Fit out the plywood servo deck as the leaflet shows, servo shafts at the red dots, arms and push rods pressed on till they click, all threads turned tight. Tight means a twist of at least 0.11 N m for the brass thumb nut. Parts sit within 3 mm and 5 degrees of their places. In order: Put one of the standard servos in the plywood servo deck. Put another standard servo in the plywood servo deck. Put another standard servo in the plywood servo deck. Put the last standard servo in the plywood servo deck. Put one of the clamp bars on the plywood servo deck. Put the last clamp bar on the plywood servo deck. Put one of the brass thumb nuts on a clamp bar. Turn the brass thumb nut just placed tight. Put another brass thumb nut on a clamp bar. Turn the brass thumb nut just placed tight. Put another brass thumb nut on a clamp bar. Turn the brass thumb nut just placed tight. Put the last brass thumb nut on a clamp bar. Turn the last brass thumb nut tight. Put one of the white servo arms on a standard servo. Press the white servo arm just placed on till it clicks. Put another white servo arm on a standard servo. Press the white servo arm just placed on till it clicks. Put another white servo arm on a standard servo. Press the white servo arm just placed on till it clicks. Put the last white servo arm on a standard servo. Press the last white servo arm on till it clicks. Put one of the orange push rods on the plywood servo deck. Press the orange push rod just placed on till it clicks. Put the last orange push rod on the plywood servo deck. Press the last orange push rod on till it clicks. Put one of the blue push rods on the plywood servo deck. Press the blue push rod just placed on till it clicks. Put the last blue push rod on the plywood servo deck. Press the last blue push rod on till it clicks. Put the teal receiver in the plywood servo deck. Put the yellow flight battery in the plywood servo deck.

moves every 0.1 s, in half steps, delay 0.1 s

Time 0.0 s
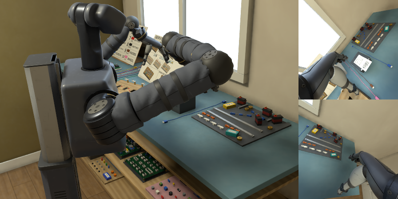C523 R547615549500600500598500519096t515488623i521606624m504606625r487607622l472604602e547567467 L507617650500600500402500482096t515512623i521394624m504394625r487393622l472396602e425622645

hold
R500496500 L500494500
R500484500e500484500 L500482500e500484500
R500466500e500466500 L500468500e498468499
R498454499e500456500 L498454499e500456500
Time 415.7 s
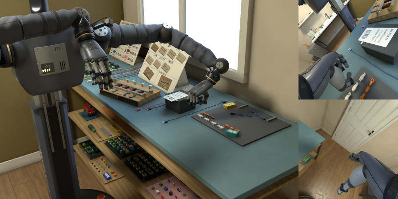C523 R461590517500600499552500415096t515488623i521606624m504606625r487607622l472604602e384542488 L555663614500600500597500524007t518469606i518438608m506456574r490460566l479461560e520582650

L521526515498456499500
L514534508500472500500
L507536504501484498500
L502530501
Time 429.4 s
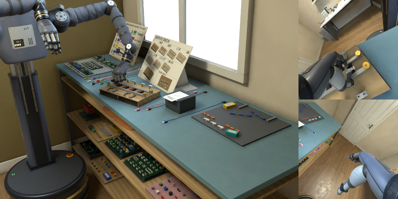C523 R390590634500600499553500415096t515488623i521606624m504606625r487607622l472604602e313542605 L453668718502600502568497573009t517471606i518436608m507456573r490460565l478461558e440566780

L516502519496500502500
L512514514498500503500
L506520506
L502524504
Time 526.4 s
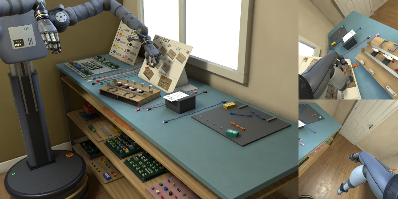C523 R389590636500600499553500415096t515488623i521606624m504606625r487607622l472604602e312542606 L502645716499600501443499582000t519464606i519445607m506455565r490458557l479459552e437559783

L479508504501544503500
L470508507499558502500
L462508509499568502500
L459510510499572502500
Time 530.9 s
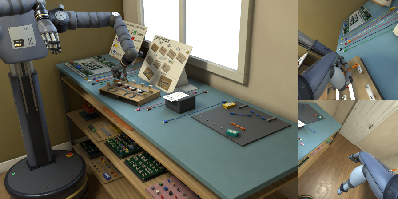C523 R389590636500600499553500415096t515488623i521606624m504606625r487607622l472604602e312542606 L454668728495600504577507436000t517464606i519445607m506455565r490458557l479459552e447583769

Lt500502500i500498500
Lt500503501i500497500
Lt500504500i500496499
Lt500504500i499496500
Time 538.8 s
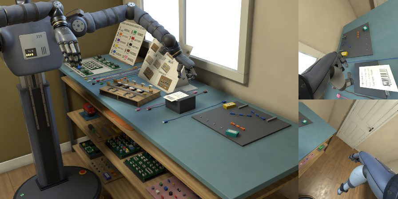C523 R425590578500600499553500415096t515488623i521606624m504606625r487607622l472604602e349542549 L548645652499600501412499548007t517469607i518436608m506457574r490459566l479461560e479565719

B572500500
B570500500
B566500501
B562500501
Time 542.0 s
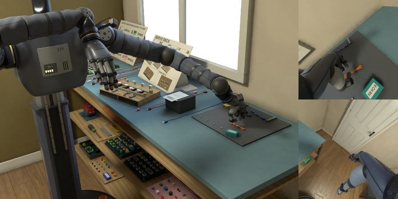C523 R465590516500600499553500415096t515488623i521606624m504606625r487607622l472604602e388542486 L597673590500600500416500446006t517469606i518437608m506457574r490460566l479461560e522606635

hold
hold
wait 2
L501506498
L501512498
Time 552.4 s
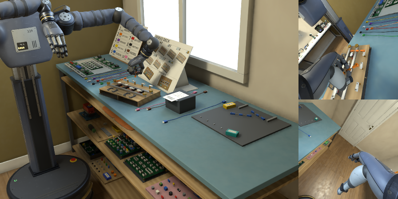C523 R400590618500600499554500416096t515488623i521606624m504606625r487607622l472604602e324542588 L476656714497600503600503492000t518464607i519445607m507456565r490458557l478459552e455575758

L458510515499572502500
L464516513499564502500
L469520512501552503500
L477524507501538503500
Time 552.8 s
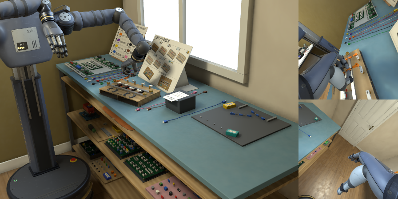C523 R400590618500600499554500416096t515488623i521606624m504606625r487607622l472604602e324542588 L468659717497600503584504445000t518464607i519445607m507456565r490458557l478459552e455575758

L486524503499524502500
L495520501499512502500
L499514502
L499508502
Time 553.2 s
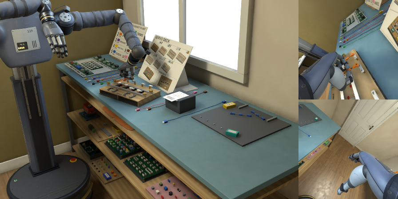C523 R401590618500600499554500416096t515488623i521606624m504606625r487607622l472604602e324542588 L466663718496600503574505433000t518464607i519445607m507456565r490458557l478459552e455577757

hold
hold
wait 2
L499500502501498498500
L497504501499498497500
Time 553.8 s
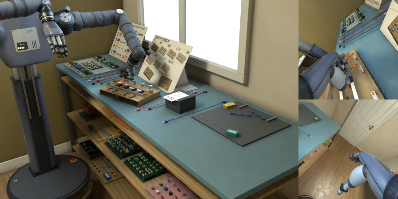C523 R400590618500600499554500416096t515488623i521606624m504606625r487607622l472604602e324542588 L466664718496600504574505433000t518464607i519445607m507456565r490458557l478459552e456577756

L496506502499498497500
L496508502
L499510502500498500500
L500512500
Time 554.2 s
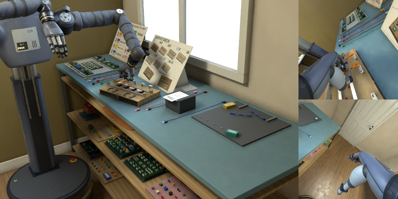C523 R400590618500600499554500416096t515488623i521606624m504606625r487607622l472604602e324542588 L465666718498600503575504434000t518464607i519445607m507456565r490458557l478459552e455577757

L500510500
L498506499
hold
hold
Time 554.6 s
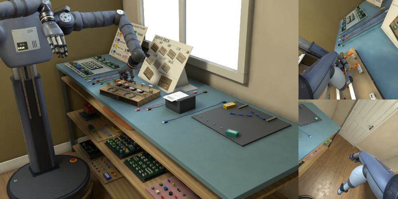C523 R401590618500600499554500416096t515488623i521606624m504606625r487607622l472604602e324542588 L465668718497600503575504435000t518464607i519445607m507456565r490458557l478459552e456578756

L500500500t501496498
hold
hold
Lt500497499i500503499
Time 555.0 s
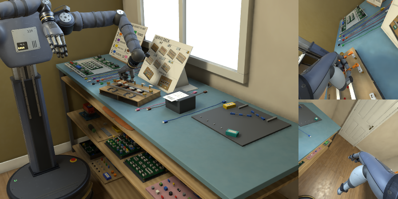C523 R400590618500600499554500416096t515488623i521606624m504606625r487607622l472604602e324542588 L465668718497600503575504434000t518464606i519445607m507456565r490458557l478459552e456578756

Lt500499500i500501500
Lt500501500i500499500
Lt500502500i500498500
Lt500504501i500497499
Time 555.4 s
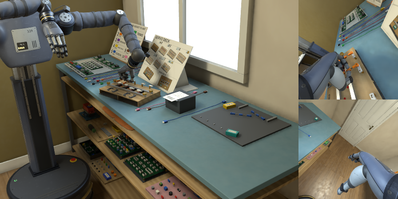C523 R400590618500600499554500416096t515488623i521606624m504606625r487607622l472604602e324542588 L465668718497600503575504434000t518465607i519444608m507456565r490458557l478459552e456578756

Lt500505501i500496499
Lt500503500i499495500m500500501r500500501l500500501
Lt500501499m500501505r500500503
Lm500500506r500501503l501502505
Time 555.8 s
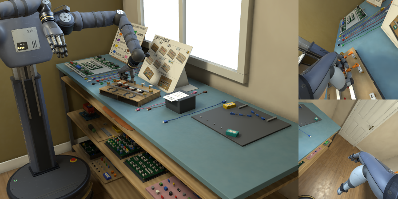C523 R400590618500600499554500416096t515488623i521606624m504606625r487607622l472604602e324542588 L465668718497600503575504434006t518469607i519439607m507456565r490458558l478459552e456578756

L500494500m500500506r501503504
L502486501500498500500m500500505r501503504l500500503
L510484503498490499500l500500503
L520488505498482496500r500500502l500500502
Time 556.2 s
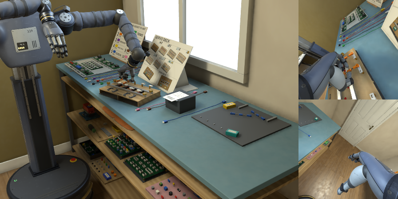C523 R400590618500600499554500416096t515488623i521606624m504606625r487607622l472604602e324542588 L465666719497600503576504436006t518469606i518438608m507456573r491461563l479460557e456577756

L532494510498474496500r499498503l500501503
L538498511498470496500r499499501
L530506509497476498500r500499501
L517514506497486498500r500500501
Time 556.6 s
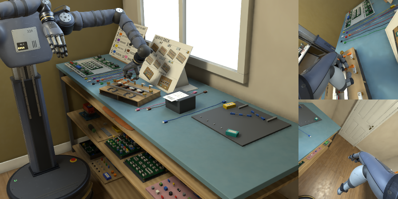C523 R400590618500600499554500416096t515488623i521606624m504606625r487607622l472604602e324542588 L472665720500600501587501451006t518469606i518438608m507456574r490460565l478461560e455576758

L507520504498494499500
L502522501
L502526501
L504526500i499498504
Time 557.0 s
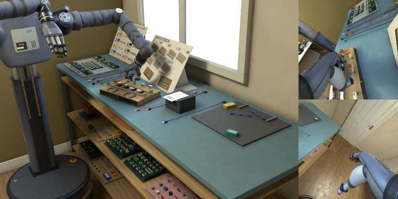C523 R400590618500600499554500416096t515488623i521606624m504606625r487607622l472604602e324542588 L473667721500600500589500455006t518469606i519439605m507456574r490460566l478461560e455576757

L507524500
Li498497507
Li498496508
hold
Li498495509
Li498494509
Li498493510
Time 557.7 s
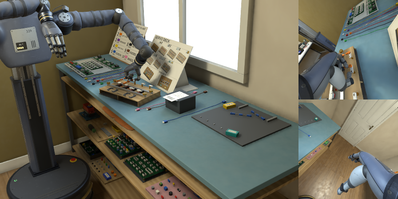C523 R399590618500600499554500416096t515488623i521606624m504606625r487607622l472604602e324542588 L473667721499600501589501455005t518469606i519440604m507456574r490460566l478461560e455577757

hold
Li497492509
L505524499i497491509
L504516500498500499500
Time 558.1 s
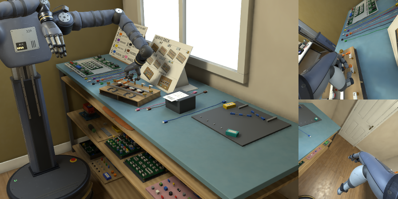C523 R399590618500600499554499416096t515488623i521606624m504606625r487607622l472604602e324542588 L473666721499600501589501455005t518469606i518440606m507456574r490460566l478461560e455577757

L503504499i497491508
L503488499498496499500i498490507
L507472497498486499500
L510460495500476500500i499493502
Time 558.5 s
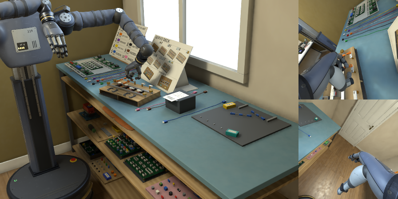C523 R401590618500600499554500416096t515488623i521606624m504606625r487607622l472604602e324542588 L474664721499600501591501458009t518469606i516433614m507456574r490460566l478461560e455576758

L525456489501460498500i501504496
L537462485501444498500i502507494
L548472482500434500500
L553476483500430500500i501503497
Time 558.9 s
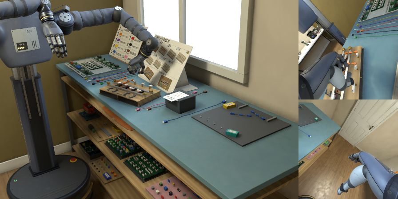C523 R400590618500600499554500416096t515488623i521606624m504606625r487607622l472604602e324542588 L480655718500600501600500490008t518469606i517435610m507456574r490460566l478461560e454574759

L553476483498428499500
L551476482499426497500
L551476482499426497500
L551476482499428497500
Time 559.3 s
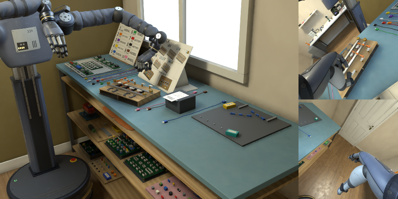C523 R400590618500600499554500416096t515488623i521606624m504606625r487607622l472604602e324542588 L491651714499600501590500543007t518469606i518437608m507456574r490460566l478461560e454574759

L554476481500428500500
L554476481500426500500
L551476482499426497500
L551476482499426497500
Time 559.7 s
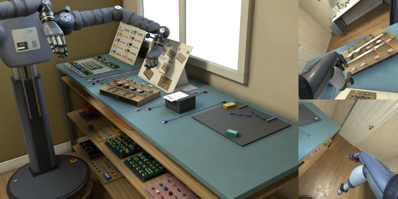C523 R401590618500600499554500416096t515488623i521606624m504606625r487607622l472604602e324542588 L503645710499600501554500584007t518469606i518437608m507456574r490460566l478461560e454573760

L551476482499428497500e490490517
L551476482499428497500e490492517
L551476482499426497500
L551478482500426500500
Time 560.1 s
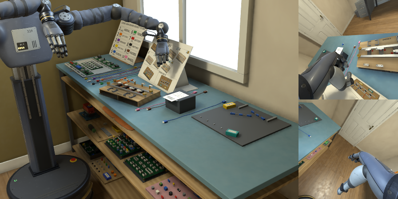C523 R400590618500600499554500416096t515488623i521606624m504606625r487607622l472604602e324542588 L514640706499600500503500600007t518469606i518437608m507456574r490460566l478461560e451570763

L551476482500428500500
L549476481501428498500
L545478483499436497500
L538482483499446497500
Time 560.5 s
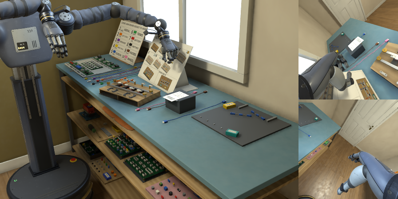C523 R400590618500600499554500416096t515488623i521606624m504606625r487607622l472604602e324542588 L525635702499600500451499587007t518469606i518437608m507456574r490460566l478461560e450568764

L526488488501460498500
L517494492501474498500
L509496496501486498500
hold
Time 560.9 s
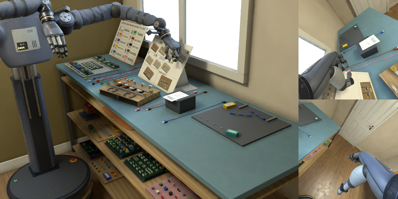C523 R400590618500600499554500416096t515488623i521606624m504606625r487607622l472604602e324542588 L531633700500600500430500571007t518469606i518437608m507456574r490460566l478461560e451568763

L499500502500500500500
hold
hold
hold
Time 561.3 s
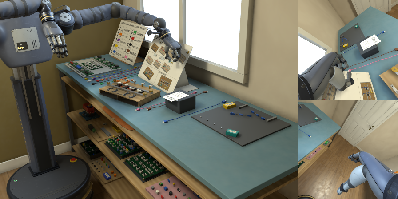C523 R400590618500600499554500416096t515488623i521606624m504606625r487607622l472604602e324542588 L531633700500600500429500571007t518469606i518437608m507456574r490460566l478461560e451568763

B504500500
B511500500
B519500500
B527500499
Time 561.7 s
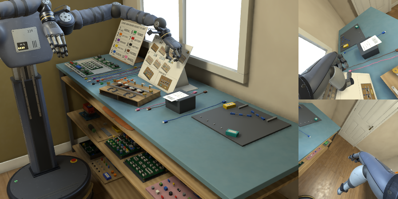C523 R402589616500600499554499416096t515488623i521606624m504606625r487607622l472604602e325542587 L532632699500600500429500571007t518469606i518437608m507456574r490460566l478461560e452568761

B535500499
B541500499
B547500500
B554500500
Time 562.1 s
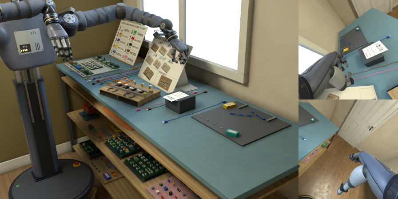C523 R410590602500600499553500416096t515488623i521606624m504606625r487607622l472604602e332542575 L541633684500600500430500571007t518469606i518437608m507456574r490460566l478461560e460568749

B559500499
B563500499
B567500499
B570500499
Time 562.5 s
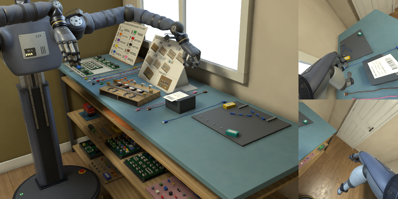C523 R424590580500600499553500415096t515488623i521606624m504606625r487607622l472604602e345542554 L555633662500600500430500571007t518469606i518437608m507456574r490460566l478461560e473568728

B571500499
B572500499
B573500499
B572500499
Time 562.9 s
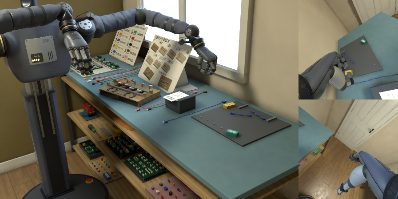C523 R438590557500600499553500415096t515488623i521606624m504606625r487607622l472604602e361542528 L569633639500600500430500571007t518469606i518437608m507456574r490460566l478461560e490568702

B570500499
B567500499
B564500499
B559500499
